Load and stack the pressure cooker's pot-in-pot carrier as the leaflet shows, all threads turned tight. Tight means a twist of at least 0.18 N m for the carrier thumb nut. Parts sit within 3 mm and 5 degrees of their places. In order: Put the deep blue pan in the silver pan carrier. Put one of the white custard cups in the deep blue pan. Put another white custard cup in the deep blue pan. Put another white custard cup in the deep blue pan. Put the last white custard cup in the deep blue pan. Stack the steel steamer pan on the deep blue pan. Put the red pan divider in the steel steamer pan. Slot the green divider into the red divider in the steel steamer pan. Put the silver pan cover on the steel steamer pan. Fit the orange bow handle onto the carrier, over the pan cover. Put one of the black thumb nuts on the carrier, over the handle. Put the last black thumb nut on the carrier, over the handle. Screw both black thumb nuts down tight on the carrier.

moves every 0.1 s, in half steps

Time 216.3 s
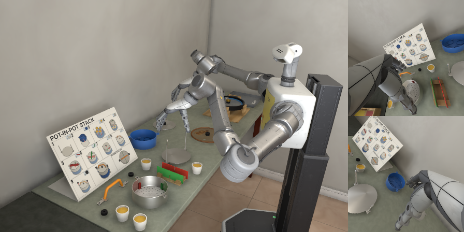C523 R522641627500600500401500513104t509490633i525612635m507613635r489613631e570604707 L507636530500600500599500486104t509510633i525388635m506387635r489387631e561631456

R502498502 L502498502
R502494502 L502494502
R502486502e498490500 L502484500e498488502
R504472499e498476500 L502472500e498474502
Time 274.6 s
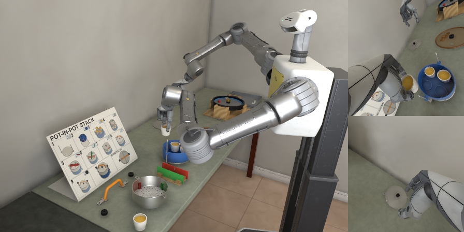C523 R514653674501600500416501554036t513515634i517587636m507547580r489543572e602552686 L499659583500600498531498405029t513482634i517421635m507452568r489454560e527626476

L521576548502516500500
L514584526502508502500
L507570509
L502550498502500500500
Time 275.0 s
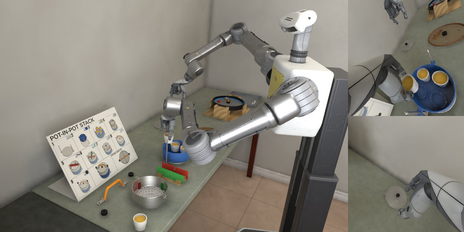C523 R514653674501600500416501554036t513515634i517587636m507547580r489543572e602552686 L502676591500600499524499403029t513482634i517421635m507452568r489454560e531633483

L501526496
hold
L501498496500500502500
hold
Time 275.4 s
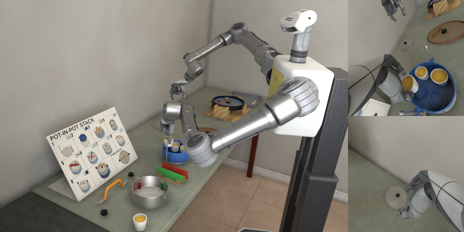C523 R514653674501600500416501554036t513515634i517587636m507547580r489543572e602552686 L502679591500600499523499403029t513482634i517421635m507452568r489454560e532635482

L502500498
L500510498
L500524498
L502536498498500500500
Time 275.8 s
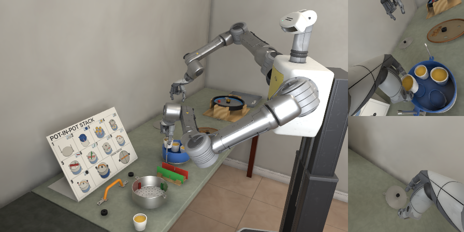C523 R514653674501600500416501554036t513515634i517587636m507547580r489543572e602552686 L501682591500600499523499403029t513482634i517421635m507452568r489454560e533636483

L502544500
L502544498
L504538497
L502524498
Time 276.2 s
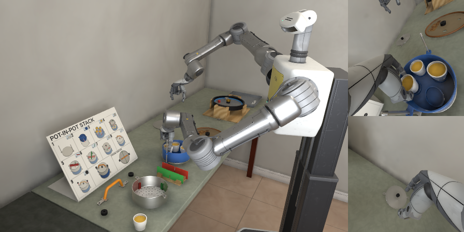C523 R514653674501600500416501554036t513515634i517587636m507547580r489543572e602552686 L501692591500600498523498403029t513482634i517421635m507452568r489454560e536640484

L502514498
L502508498
L502508498
hold
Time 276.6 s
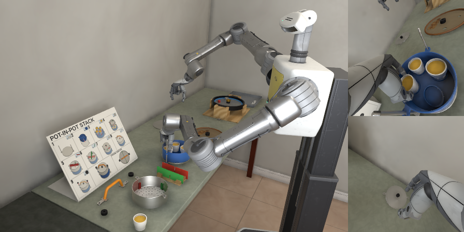C523 R514653674501600500416501554036t513515634i517587636m507547580r489543572e602552686 L501695591500600499523499403029t513482634i517421635m507452568r489454560e537641485

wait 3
Lt502489498i501511498
Lt500496500i500504500
Lt500501500i500499500
hold
Lt500501500i500499500
hold
Lt499503500i500497500
Lt499504500i500496500
Lt499503500m500500501r500500501
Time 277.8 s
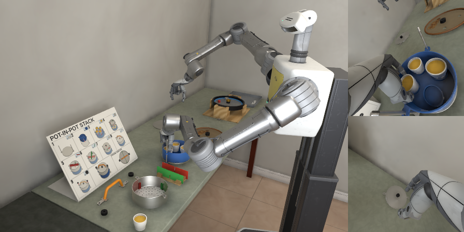C523 R514653674501600500416501554036t513515634i517587636m507547580r489543572e602552686 L501695591500600498523498403036t513486634i516416636m507452568r489454560e537641484

Lt500500499i500497500m500501506r500502505
Lt500498500r500501506
Lm500500507r500501506
Lm500500506r500501506
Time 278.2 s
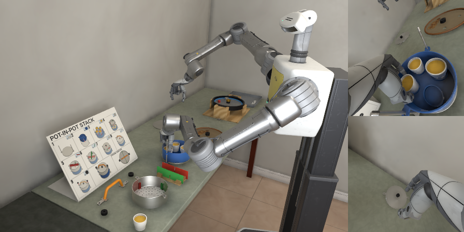C523 R514653674501600500416501554036t513515634i517587636m507547580r489543572e602552686 L501695591500600498523498403036t513485634i516413636m507453574r489455566e537641485

Lm500500505
Lr500501503
L504496497m500500502
L504478497r500500501
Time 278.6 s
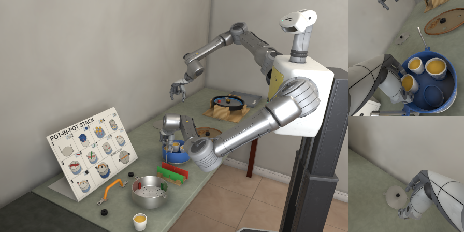C523 R514653674501600500416501554036t513515634i517587636m507547580r489543572e602552686 L501695591500600498523499403036t513485634i516413636m507453580r489457571e537641484

L502452498t500503500i500497500
L502424498t499505500i500495500
L501404496
L501394490500498500500e466450490
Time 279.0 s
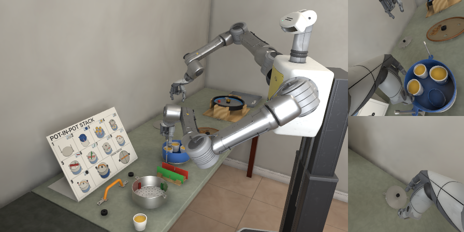C523 R514653674501600500416501554036t513515634i517587636m507547580r489543572e602552686 L502680591500600499523499403042t512489634i516409636m507453580r489456571e533636483

L497392480500494500500
L494404458500490498500
L489420435500484498500
L484448413500478500500
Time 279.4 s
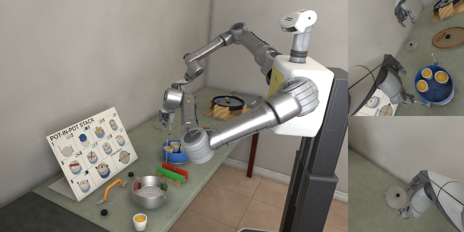C523 R514653674501600500416501554036t513515634i517587636m507547580r489543572e602552686 L500660583500600499531499405043t512490634i516408636m507453580r489456571e528627475

L483476399500474500500
L482502393500472500500
L481520392500472500500
L482530393500472500500
